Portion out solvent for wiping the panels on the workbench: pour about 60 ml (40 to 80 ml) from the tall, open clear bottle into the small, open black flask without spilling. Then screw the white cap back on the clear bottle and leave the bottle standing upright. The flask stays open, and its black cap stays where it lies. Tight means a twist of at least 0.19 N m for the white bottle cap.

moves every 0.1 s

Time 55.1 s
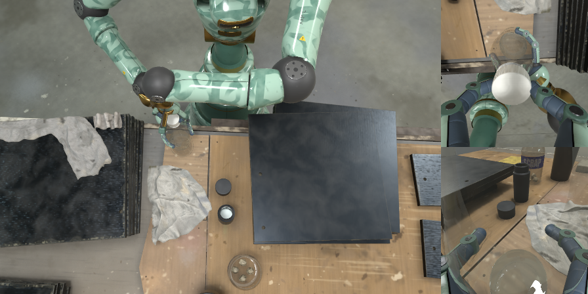C573 R474717326557527422420497440051t500470596i500531596e414688408 L471690329500600500403500526024t500516595i500480595e534645331

L502501503500554500500
L502501503500554500500
L503501502500553500500
L503501502500553500500
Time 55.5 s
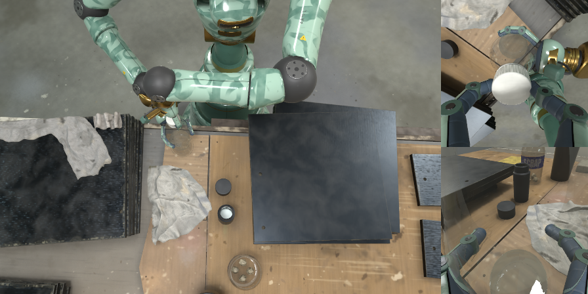C573 R474717326557527422420497440051t500470596i500531596e414688409 L471690329500600500443500582024t500516595i500480595e534644331

L503501502499553500500
L503501502499553500500
L503501501500553499500
L503501500500551499500
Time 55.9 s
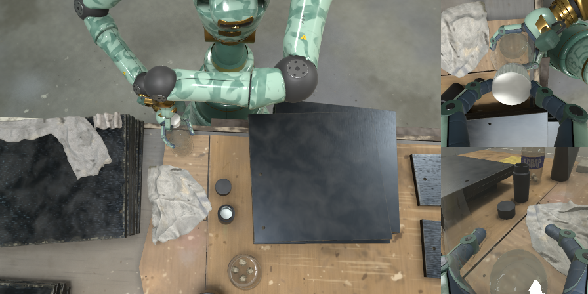C573 R474717325557527422420497440051t500470596i500532596e414688408 L471690329500600500528500596024t500516595i500480595e534644331

L502501501500542500500
L502501501500531500500
L502501501500517500500
L502501501500506500500
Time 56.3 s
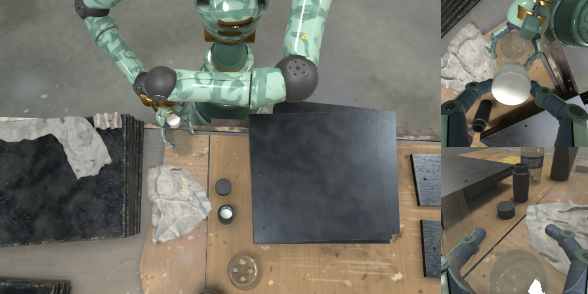C573 R474717325556527422419497441051t500470596i500532596e415688409 L472690329500600500561500579025t500516595i500480595e535644331

hold
hold
Rt500509499i500489500 Lt500482492i500529487
R500500501t500501500i500500501 Lt500501500i500501500
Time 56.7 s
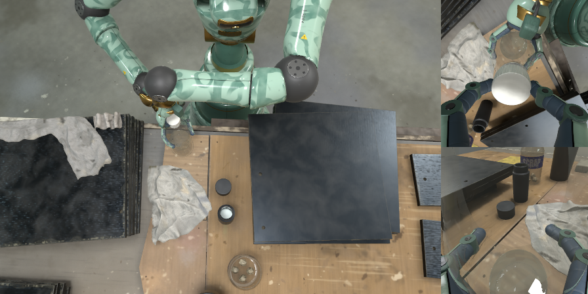C573 R474717325556527422419497441052t500469596i500532596e415688409 L472690329500600500561500579025t500516595i500479595e535644331

R499500502t500498500i500502500 Lt500502500i500498500
Rt500497500i500504500 Lt500504500i500497500
R500499502t500492501i500509500 Lt500512501i500491501
R500499502t500484500i500518499 L501497501t500526500i500476500
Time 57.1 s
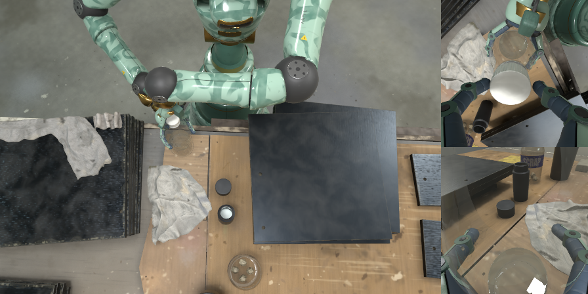C573 R473717326557527422420497440067t500461597i500539597e414688409 L472691329500600500562500579040t500524596i500473596e535644331

R500499503t500485499i500518498 L501488501t500522501i500480501
Rt500491499i500511498 L503479501i500488500
R500498502t500498500i500500501 L512472496t500504500i500498500
R499498503i500496502 L523468491
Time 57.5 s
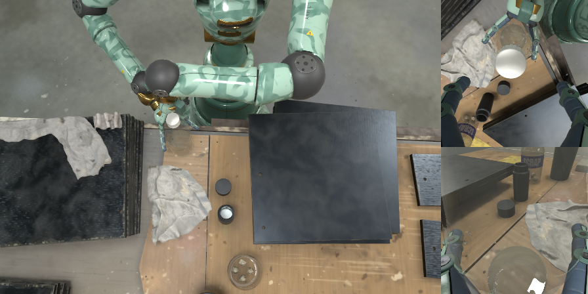C573 R473717326557527422420497440083t500449596i500553596e414687409 L475681327500600500561500579075t500543596i500457597e537640330

R496495509i500496502 L532471486
R490490517t500501500i500497501 L535478485
R482485526 L528485488
R478480532 L519490492
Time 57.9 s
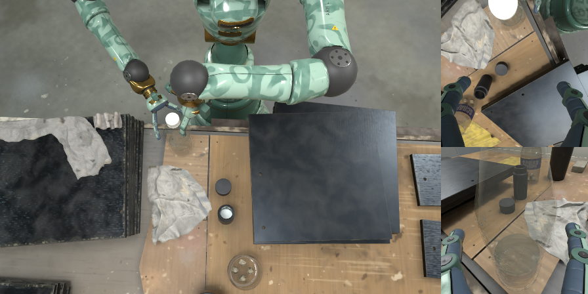C573 R468714333557527422420497440083t500450596i500549597e411681416 L487673322500600500561500579075t500543596i500457597e549635330

R480472530 L510494497
R485467523
R491471515
R495479509
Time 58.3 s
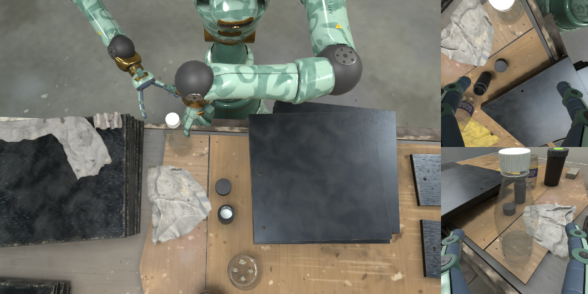C573 R461700343557527423420497440083t500450596i500549597e406666427 L489672321500600500561500579075t500543596i500457597e551634330

R498489504
hold
R501499501
hold
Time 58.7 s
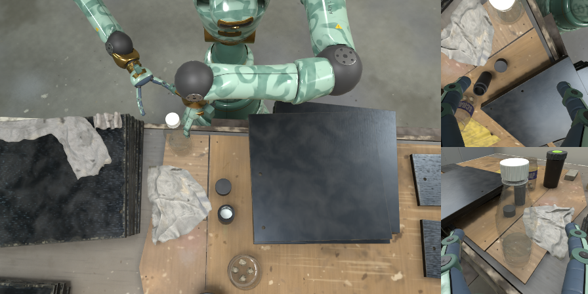C573 R460699344557527423420497440083t500450596i500549597e405664428 L489672321500600500561500579075t500543596i500457597e551635330

hold
hold
R502500501
hold
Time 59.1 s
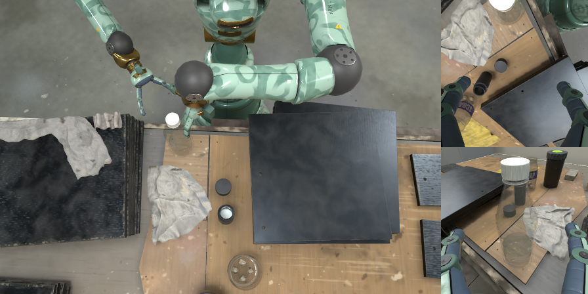C573 R460699344557527423420497440083t500450596i500549597e406664428 L489672321500600500561500579075t500543596i500457597e551635330

hold
hold
hold
hold
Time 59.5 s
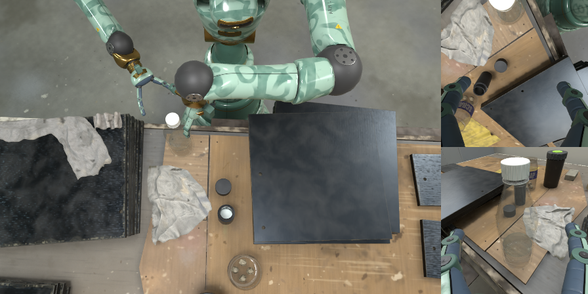C573 R460699344557527423420497440083t500450596i500549597e406664428 L489672321500600500561500579075t500543596i500457597e551635330

hold
hold
hold
hold
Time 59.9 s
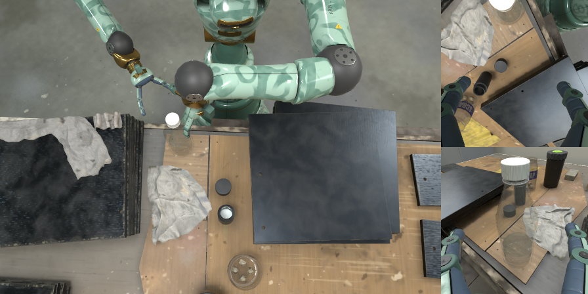C573 R460699344557527423420497440083t500450596i500549597e406664428 L489672321500600500561500579075t500543596i500457597e551635330

hold
hold
hold
hold
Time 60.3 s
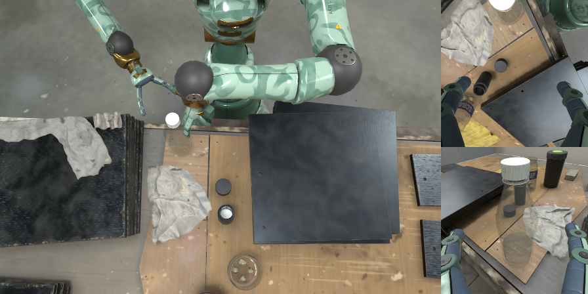C573 R460699344557527423420497440083t500450596i500549597e406664428 L489672321500600500561500579075t500543596i500457597e551635330

hold
hold
hold
hold
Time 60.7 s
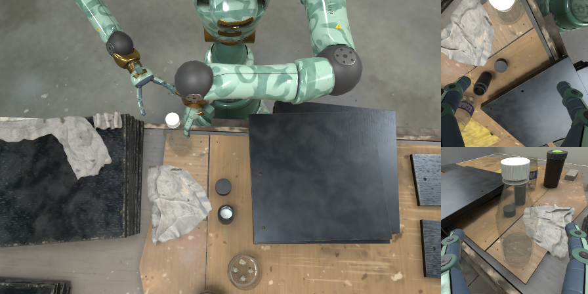C573 R460699344557527423420497440083t500450596i500549597e406664428 L489672321500600500561500579075t500543596i500457597e551635330

done
